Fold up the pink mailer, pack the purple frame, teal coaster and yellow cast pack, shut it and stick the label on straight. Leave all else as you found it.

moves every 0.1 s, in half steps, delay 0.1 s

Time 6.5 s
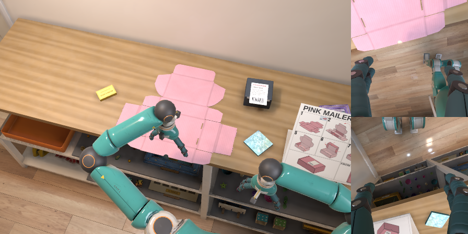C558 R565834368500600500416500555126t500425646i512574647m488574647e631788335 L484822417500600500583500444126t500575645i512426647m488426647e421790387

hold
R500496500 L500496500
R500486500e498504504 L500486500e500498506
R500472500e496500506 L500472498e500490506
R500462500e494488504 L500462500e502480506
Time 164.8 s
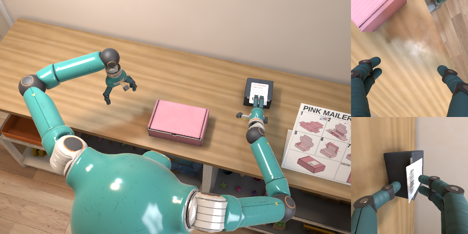C558 R578846480519538591508407537032t500475645i512524646m488524647e580820353 L430825479499600501421500439105t500562646i512439647m488439647e362771451

Rt500505500i500495500m500495500
Rm500495500
Rt500505500i500495500m500495500
Rt500505500i500495500m500495500
Rt500505500i500495500m500495500
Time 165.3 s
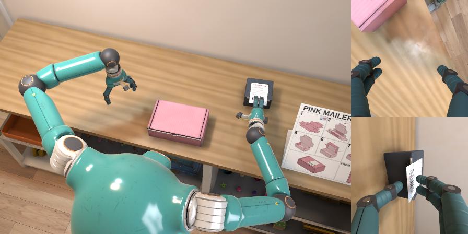C558 R578846480519538591508407537021t500480645i512519646m488518647e580820353 L430825479499600501421500439105t500562646i512439647m488439647e362771451

Rt500505500i500495500m500494500
Rt500505500i500495500m500494500
Rt500505500i500495500m500494500
Rt500505500i500495500m500494500
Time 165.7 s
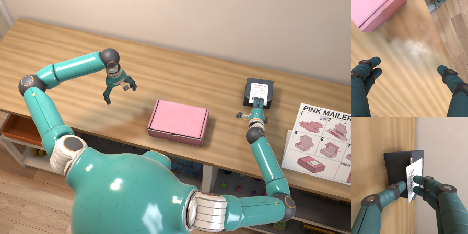C558 R578846480519538591508407537007t500487645i512512647m488511647e580820353 L430825479499600501421500439105t500562646i512439647m488439647e362771451

Rt500505500i500495500m500494500
Rt500505500i500495500m500494500
Rt500505500i500495500m500499499
Rt500502499i500499499m500497498
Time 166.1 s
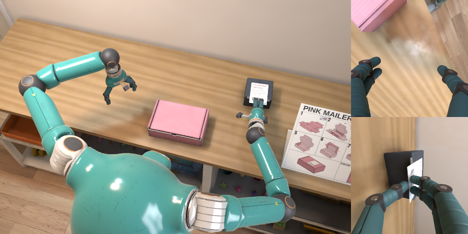C558 R578846480519538591508407537000t500491646i512508647m488508648e580820353 L430825479499600501421500439105t500562646i512439647m488439647e362771451

Rt500503498i500498499m500496498
Ri500498498
hold
hold
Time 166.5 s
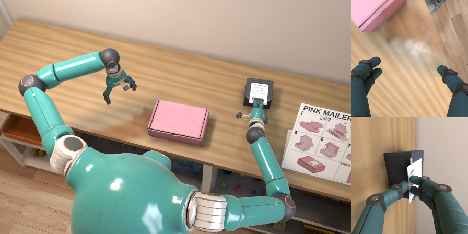C558 R578846480519538591508407537000t500491645i512508646m488507647e580820353 L430825479499600501421500439105t500562646i512439647m488439647e362771451

Rm500497499
Ri500499500
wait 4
R500482504
R502464508
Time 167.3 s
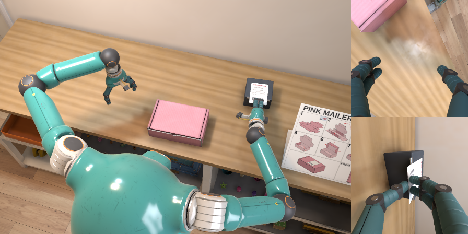C558 R578846480519538591508407537000t500491645i512508646m488507647e581820353 L430825479499600501421500439105t500562646i512439647m488439647e362772451

R502454512
R503456510i500498499
R502456508e515470510
R501456506e517470509
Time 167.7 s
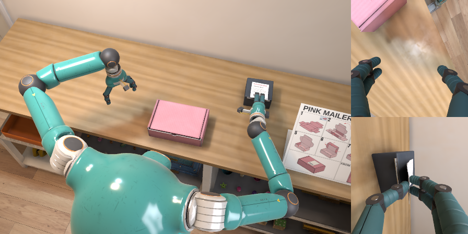C558 R578836482519538591508407537000t500492645i512507646m488506647e584814356 L430825479499600501421500439105t500562646i512439647m488439647e362771451

R499456498e514474501
R499460489e514476492
R497458483
R494466478
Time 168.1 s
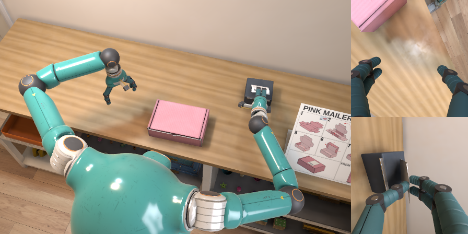C558 R578827481519538591508407537000t500492645i512507646m488506647e587808355 L430825479499600501421500439105t500562646i512439647m488439647e361771451

R493472472
R495476466
R493480463
R492482465
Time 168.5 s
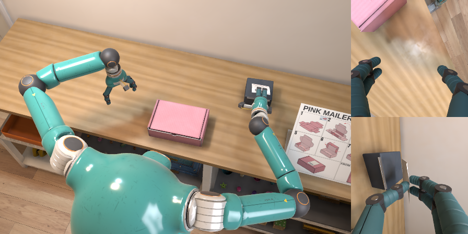C558 R577821474519538591508407537000t500492645i512507646m488506647e589805349 L430825479499600501421500439105t500562646i512439647m488439647e361772451

R494488478
hold
hold
R501500502
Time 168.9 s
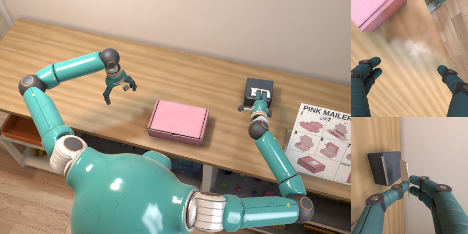C558 R576819470519538591508408537000t500492645i512507646m488506647e590804347 L430825479499600501421500439105t500562646i512439647m488439647e361772451

B499500501
B492497511
B480492528
B470488542
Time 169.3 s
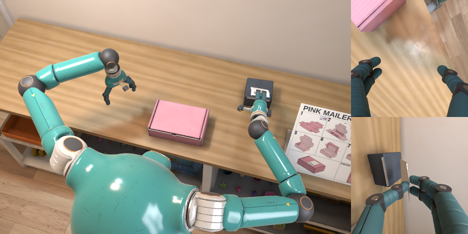C558 R571819472515538591507408538000t500492645i512507646m488506647e590804348 L425826475499600500423499436105t500562646i512439647m488439647e358772443

B468486546
B474489537
B487495519
hold
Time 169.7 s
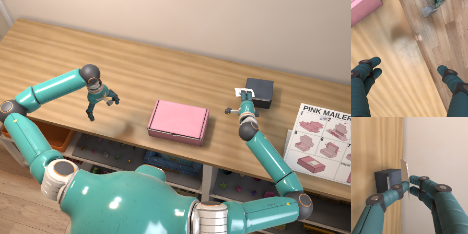C558 R558818469506537593503407537000t500492645i512507646m488506647e590804351 L412824457499600501430500428105t500562646i512439647m488439647e348771420

hold
hold
hold
hold
